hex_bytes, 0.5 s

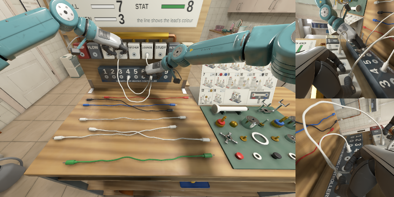R 19 288 508, -6 82 57, -99 -13 7, 8, tips 18 30 106, 18 64 108, 7 44 74. L -141 157 512, 8 74 67, -100 8 3, 7, tips 20 -31 107, 18 -63 108, 6 -43 67. Base. Head 0 41. Camera 413, 0 66 75, 100 0 0

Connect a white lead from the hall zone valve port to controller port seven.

9547973137B17C29F6DFD800800800800800800800800800AFD9DA42264D7B4631E047F980D8008007F38008007F282C7FC800800800800
